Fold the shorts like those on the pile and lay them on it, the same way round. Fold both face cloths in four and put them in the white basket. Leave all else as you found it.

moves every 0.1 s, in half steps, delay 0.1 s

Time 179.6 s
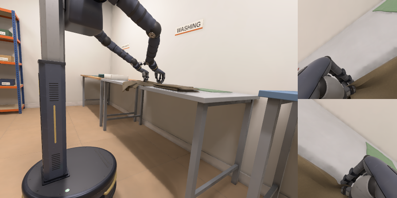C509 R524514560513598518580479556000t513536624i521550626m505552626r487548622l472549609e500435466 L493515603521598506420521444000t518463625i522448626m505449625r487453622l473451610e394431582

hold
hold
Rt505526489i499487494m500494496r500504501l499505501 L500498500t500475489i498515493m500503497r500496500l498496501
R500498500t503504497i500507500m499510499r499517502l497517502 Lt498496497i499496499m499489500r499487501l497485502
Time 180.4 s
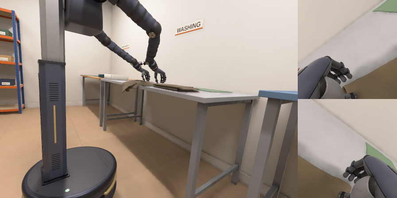C509 R523514560513598518580479556045t515516625i521577626m504575626r487575623l471577610e500434466 L493514604521598506420521444045t515484624i522424626m504424625r486422623l472420610e395430583

R496460499503498497500t500498500l501505499 L496460499503502497500t500502500m500496500r501498499l501497499
R495454497503498497500i500501500m500503500r500504499 L492452498503504497500
R494452499503496497500t500501500e521470488 L492450500503504497500i500501500
R496452499503496497500 L494452501503502497500
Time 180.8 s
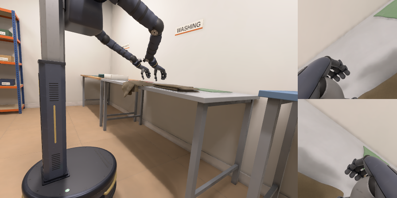C509 R523504560515597520579476557051t515514625i521580625m504580625r487580622l472582609e505429463 L492504604524597508419524447052t515486624i521420625m504420625r487420622l473418609e390425586

R492456498503496497500 L492458498503502497500
R471472485504496493500 L470472487504504493500
R449486474506496491500 L446488477506506491500
R436496467507494489500e509508479 L431496472509506490500e420514508
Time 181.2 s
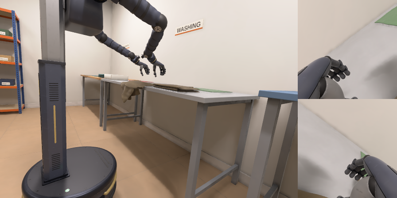C509 R517498557519595524576470558051t515514625i521580625m504580625r488581621l472582609e508428459 L486498601528595510419530450051t515486624i521420625m504420625r487420622l473417609e380425589

R434496466507494489500e506508485 L431496470507506489500
R436498467507496489500e501512486 L433500470507506489500
R438500467507496489500e498516489 L437498471509506490500
R438500465507494489500e496518491 L435498471509504490500
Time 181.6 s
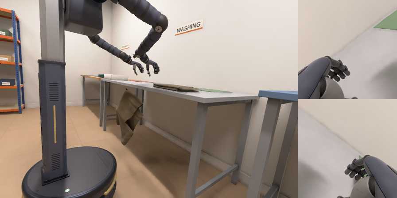C509 R503497550527592529570461559051t515514625i521580625m504580625r488581621l472582609e508430456 L472497595537592515420539455051t515486624i521420625m504420625r487420622l473417609e363427589

R438498467507494489500e496518493 L433498470507504489500
R436498467507494489500e492520498 L433498470507506489500
R436498467507494489500e489522502 L435500471509506490500
R438498467507496489500e487522503 L434500473509506490500
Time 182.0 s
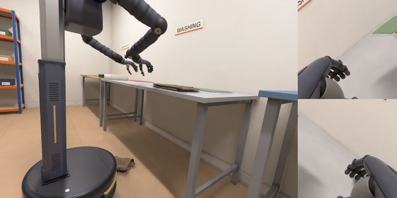C509 R490496543533587536564452560051t515514625i521580625m504580625r488581621l472582609e507434455 L458496589544588519422548461051t515486624i521420625m504420625r487420622l473417609e348428586

R438502467507496489500e484524507 L435502471507506489500
R439514470507494489500e480530508 L437514471507504489500
R441528470506494491500e474538506 L441530472506504491500
R443536470508496492500e469548499 L443538472504506491500
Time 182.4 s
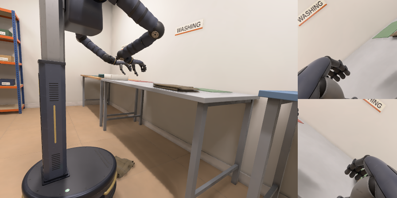C509 R477499536538583541558444559051t515514625i521580625m504580625r488581621l472582609e503441456 L444499583552583522424556466051t515486624i521420625m504420625r487420622l473417609e337428583

R443536470508496492500e463564483 L443538472505506489500
R444536469508494492500e458572468 L441536470505506489500
R444536469508494492500e456572461 L442536468504506491500
R444536469508496492500e450570460 L443536470506504491500
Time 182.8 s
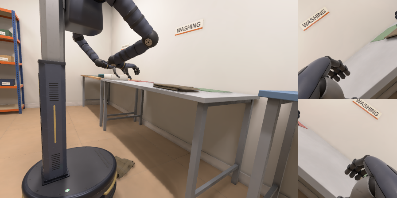C509 R464506530541578548552437558051t515514625i521580625m504580625r488581621l472582609e494455450 L432506576559578522428563472051t515486624i521420625m504420625r487420622l473417609e332430579

R447534471506496491500e450562460 L447534473506504491500
R467520484505496495500e469536474 L467520484503504495500
R489508495 L489508493500502498500
hold
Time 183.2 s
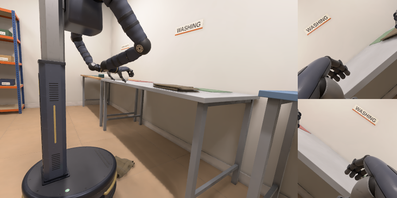C509 R457511526543574552548433556051t515514625i521580625m504580625r488581621l472582609e487464445 L424511572563574523430567475051t515486624i521420625m504420625r487420622l473417609e330432578

hold
hold
hold
R503498497493502504500 L499498504497498505500
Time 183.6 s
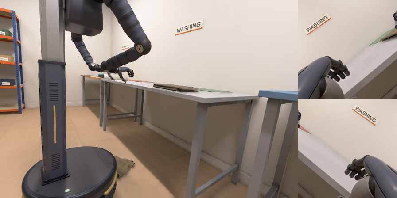C509 R457511526543574552548433557051t515514625i521580625m504580625r488581621l472582609e487464445 L425511572563574523430567475051t515486624i521420625m504420625r487420622l473417609e330432578

R505496495488502509500 L499496506493496513500
R508494494484502515500 L501496506492494519500
R510496494484502517500 L501496506489494522500
R510496492481502518500 L498494508488494524500
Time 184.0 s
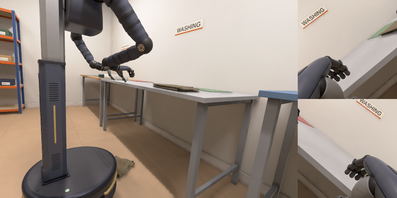C509 R458510525536583542555444562051t515514625i521580625m504580625r488581621l472582609e490462443 L424511574552583520423556468051t515486624i521420625m504420625r487420622l473417609e329428579

R510494490477502519500e522480495 L498492510486492525500
R510494492477502521500e523478497 L498494510485492529500
R512494493476504523500e522480495 L498494510485492531500
R512494491474504525500e522482493 L498494510485490531500
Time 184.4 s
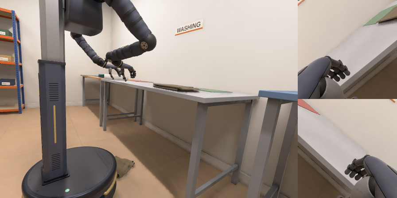C509 R460510522523594526564465569051t515514625i521580625m504580625r488581621l472582609e495458441 L423510576532594513416535458051t515486624i521420625m504420625r487420622l473417609e328422581

R514494491474502525500e522480495 L499494512485490531500
R514496491474502523500e521480497 L499496512483492531500
R512494491474502523500e519480498 L497496512483492531500
R512496491477502521500e515482497 L498496510485492529500
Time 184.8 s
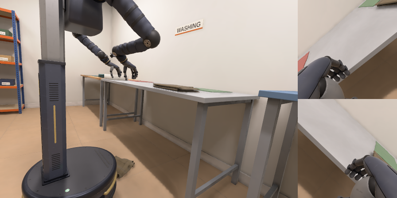C509 R462509519505600507569491572051t515514625i521580625m504580625r488581621l472582609e499454440 L422509578510600502414509450051t515486624i521420625m504420625r487420622l473417609e331418583

R512496493479504520500e515482499 L498498508487492528500
R510498492479504520500 L498498508488492526500
R508498494481502518500 L498498508488492524500
R508498494484500515500 L498498508489494520500
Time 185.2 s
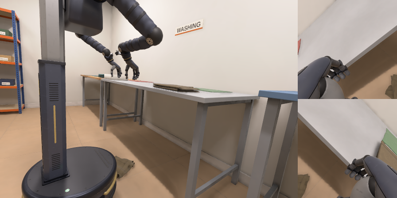C509 R464509517491599492570512570051t515514625i521580625m504580625r488581621l472582609e502450440 L421509579491599493417488445051t515486624i521420625m504420625r487420622l473417609e336417586

R507498496487502511500 L499498506490496516500
R505498497492502506500 L500498502496498509500
hold
L500500500
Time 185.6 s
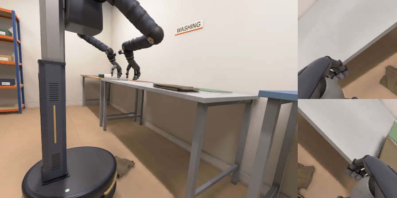C509 R465508516485598486570521569051t515514625i521580625m504580625r488581621l472582609e502449440 L420508580483598488419480444051t515486624i521420625m504420625r487420622l473417609e339417587

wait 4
L500500500
hold
hold
B497500500
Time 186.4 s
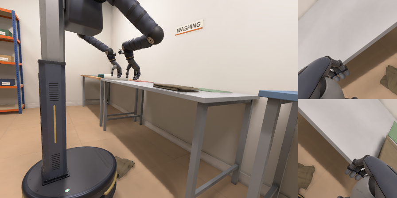C509 R464508516485598486570520569051t515514625i521580625m504580625r488581621l472582609e502449440 L420508580483598489419480444051t515486624i521420625m504420625r487420622l473417609e339417587

B487500500
B474500501
L495496497500500500500 B461500501
B450500501
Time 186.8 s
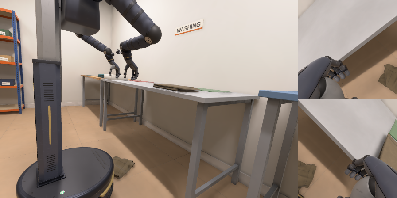C509 R457509511485598485569521569051t515514625i521580625m504580625r488581621l472582609e495449434 L413509574483598488420479444051t515486624i521420625m504420625r487420622l473417609e331417580

B443500501
B439500501
B439500501
B442500501
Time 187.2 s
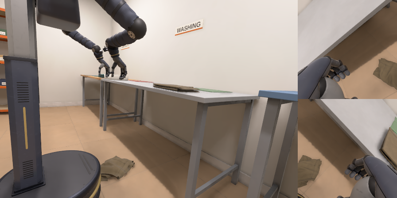C509 R436508494485598486569520569051t515514625i521580625m504580625r488581621l472582609e475449418 L392508558483598488420479444051t515486624i521420625m504420625r487420622l473417609e311417564

B449500501
B458500500
B470500500
B483500500
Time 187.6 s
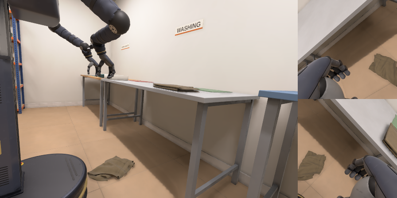C509 R421508482486598486569520569051t515514625i521580625m504580625r488581621l472582609e460449407 L377508545483598489420480444051t515486624i521420625m504420625r487420622l473417609e296417552

hold
hold
hold
hold
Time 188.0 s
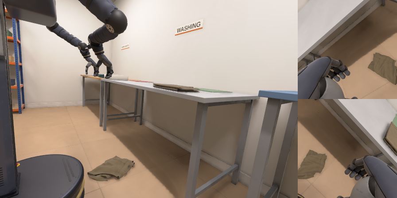C509 R421508482485598486569521569051t515514625i521580625m504580625r488581621l472582609e459449406 L377509545483598488420479444051t515486624i521420625m504420625r487420622l473417609e295417551

hold
hold
R500504500 L500504500
R502510500e500510500 L502510500e500510500
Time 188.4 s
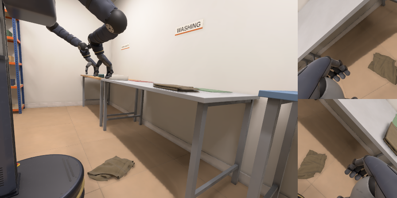C509 R421508481485598486569520569051t515514625i521580625m504580625r488581621l472582609e459449406 L376509545483598488420479444051t515486624i521420625m504420625r487420622l473417609e295417551

R500518500e500518500 L500516500e500518500
R500522500e500524500 L500522500e500524500
R500528500e500530500 L500528500e500530500
R500536500e500538500 L500536500e500538500
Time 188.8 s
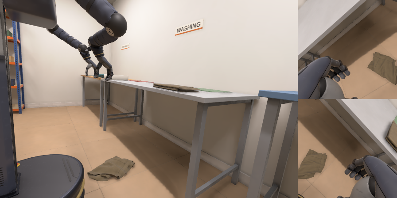C509 R421513481485598486569520569051t515514625i521580625m504580625r488581621l472582609e459454406 L376514545483598488420479444051t515486624i521420625m504420625r487420622l473417609e295422551

R500542500e500542500 L500542500e500542500
R500546500e498544500 L500548500e502544500
R500552500e496546499 L500552500e504546501
R500548500e498542500 L500546500e502544500
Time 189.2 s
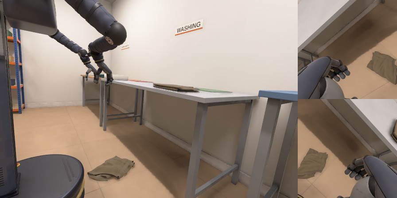C509 R421524482485598486569521569051t515514625i521580625m504580625r488581621l472582609e459464406 L376524545483598488420479444051t515486624i521420625m504420625r487420622l473417609e296432551

R500540500e500540500 L500540498e500540500
R500540500e500540500 L500540498e500540500
R500538498e500540500 L500538500e498540500
R500538498e500540500 L500538500e498540500
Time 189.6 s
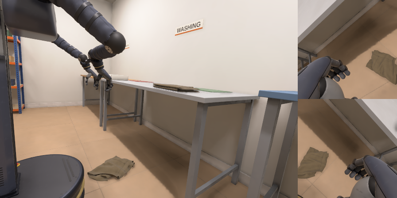C509 R421533481485598486569521569051t515514625i521580625m504580625r488581621l472582609e459473406 L376533545483598488420479444051t515486624i521420625m504420625r487420622l473417609e296441551

R500540500e500540500 L500540500e500540500
R500540500e500540500 L500540500e500540500
R500542500e500540500 L500540500e500540500
R500540500e500540500 L500540500e500540500
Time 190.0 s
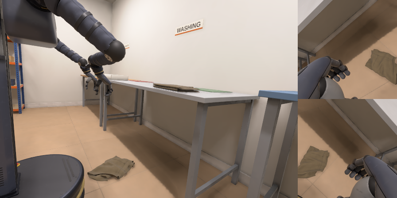C509 R421542481485598486569520569051t515514625i521580625m504580625r488581621l472582609e459482406 L376542545483598488420479444051t515486624i521420625m504420625r487420622l473417609e296450551

R500538500e500540500 L500540500e500540500
R500538500e500540500 L500538498e500540500
R500538500e500540500 L500538498e500538500
R500538500e500538500 L500538500e500538500
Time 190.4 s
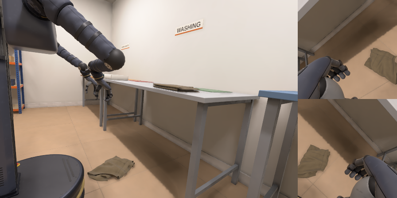C509 R421550482485598486569520569051t515514625i521580625m504580625r488581621l472582609e459490406 L376550545483598488420479444051t515486624i521420625m504420625r487420622l473417609e296458551

R500538500e500538500 L500538500e500538500
R500540500e500538500 L500538500e500538500
R500540500e500538500 L500538500e500538500
R500536500e502538500 L500536500e498538500
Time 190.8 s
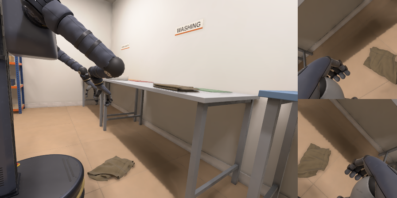C509 R421559482485598486569520569051t515514625i521580625m504580625r488581621l472582609e459499406 L376559545483598488420479444051t515486624i521420625m504420625r487420622l473417609e296467551

R500538500e500540500 L500540500e500540500
R500540500e500540500 L500540500e500540500
R500540498e500540500 L500540500e500540500
R500542500e500542500 L500540500e500540500
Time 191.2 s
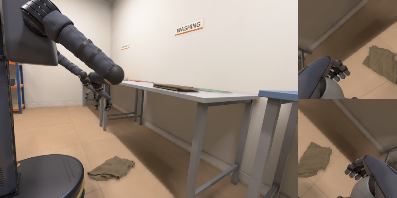C509 R421567481485598486569520569051t515514625i521580625m504580625r488581621l472582609e459507406 L376568545483598488420479444051t515486624i521420625m504420625r487420622l473417609e296475551

R500540500e500542500 L500540500e500540500
R498540500e500542500 L500540500e500542500
R500542500e500542500 L500542500e500542500
R500542500e500542500 L498542500e500542500
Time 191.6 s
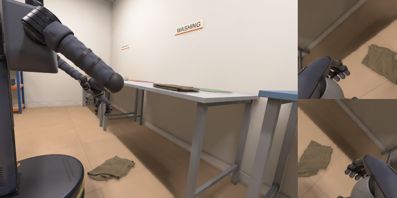C509 R421576482485598486569520569051t515514625i521580625m504580625r488581621l472582609e459516406 L376577545483598488420479444051t515486624i521420625m504420625r487420622l473417609e296484551

R500540500e500540500 L500540500e500542500
R500540500e500540500 L500540500e500540500
R500538500e500540500 L500538498e500540500
R500540498e500540500 L500538498e500540500
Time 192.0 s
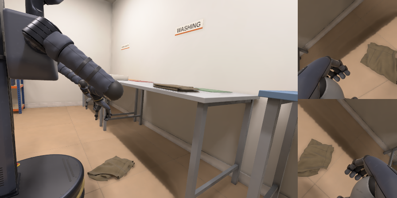C509 R421585482485598486569520569051t515514625i521580625m504580625r488581621l472582609e459525406 L376585545483598488420479444051t515486624i521420625m504420625r487420622l473417609e296493551

R500540498e500540500 L500540500e500540500
R500540500e500540500 L500542502e500540500
R500538500e500540500 L500540500e500540500
R500540500e500540500 L500540500e500540500
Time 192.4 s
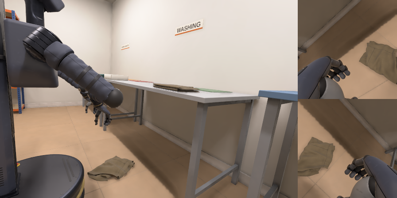C509 R421594481485598486569520569051t515514625i521580625m504580625r488581621l472582609e459534406 L376594545483598488420479444051t515486624i521420625m504420625r487420622l473417609e296502551

R500540500e500540500 L500538500e498540500
R500534500e501538502 L500534500e498538500
R500528500e503536503 L500528500e496534499
R500520500e502526500 L500520500e496526499
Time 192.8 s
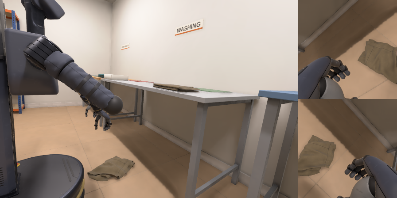C509 R421601482485598486569520569051t515514625i521580625m504580625r488581621l472582609e459542406 L376602545483598488420479444051t515486624i521420625m504420625r487420622l473417609e295510551

R500512500e500514500 L500512500e498514500
R500506500e500506500 L500506500
L500504500
hold
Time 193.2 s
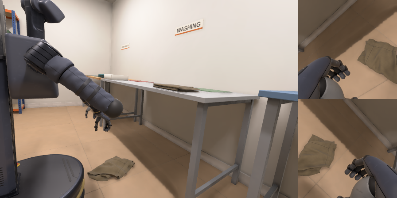C509 R421603482485598486569520569051t515514625i521580625m504580625r488581621l472582609e459544406 L376603545483598488420479444051t515486624i521420625m504420625r487420622l473417609e295512551

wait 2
R500506500 L500506500
R500514500e500512500 L500512500e500512500
R499520498e502522500 L500520500e500520500
R500526498e502528500 L500526500e500526500
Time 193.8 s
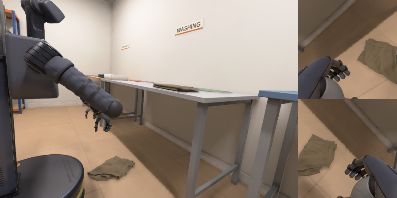C509 R421605482485598486569520569051t515514625i521580625m504580625r488581621l472582609e459547406 L376605545483598488420479444051t515486624i521420625m504420625r487420622l473417609e295515551

R500532500e500532500 L500532500e500532500
R500540500e498538500 L498540500e500538500
R500546500e498542500 L500546500e502544500
R500552500e496546499 L500552500e504546501
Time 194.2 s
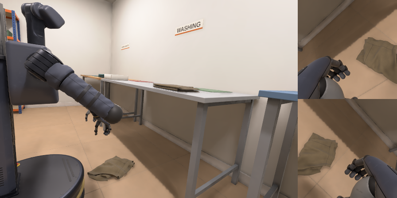C509 R421613481485598486569520569051t515514625i521580625m504580625r488581621l472582609e459555406 L376613545483598488420479444051t515486624i521420625m504420625r487420622l473417609e295523551

R500550500e498544500 L500548500e502546500
R500542500e500542500 L500542498e500542500
R500540500e500542500 L500540498e500542500
R500542500e500542500 L500542500e500542500
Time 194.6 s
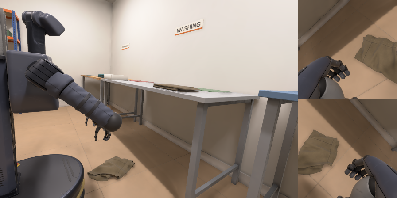C509 R421623481485598486569520569051t515514625i521580625m504580625r488581621l472582609e459564406 L376623545483598488420479444051t515486624i521420625m504420625r487420622l473417609e296532551

R500542500e500542500 L500542500e500542500
R500542500e500542500 L500542500e500542500
R500540500e500542500 L500540500e500542500
R500542500e500542500 L500540500e500542500
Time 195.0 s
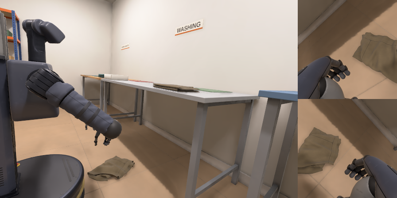C509 R421632481485598486569520569051t515514625i521580625m504580625r488581621l472582609e459573406 L376633545483598488420479444051t515486624i521420625m504420625r487420622l473417609e296542551

R500540500e500542500 L500540500e500542500
R500542500e500542500 L500542500e500542500
R500540500e500542500 L500542500e500542500
R500544500e500542500 L500544500e500542500
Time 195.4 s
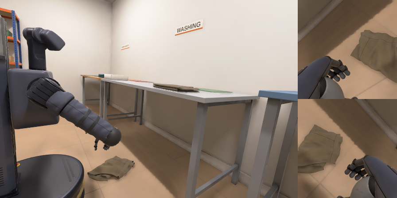C509 R421641481485598486569520569051t515514625i521580625m504580625r488581621l472582609e459583406 L376642545483598488420479444051t515486624i521420625m504420625r487420622l473417609e296551551

R500542500e500542500 L500542500e500542500
R500540500e500542500 L500540500e500540500
R500542500e500542500 L500540500e500542500
R500542500e500542500 L500540500e500542500
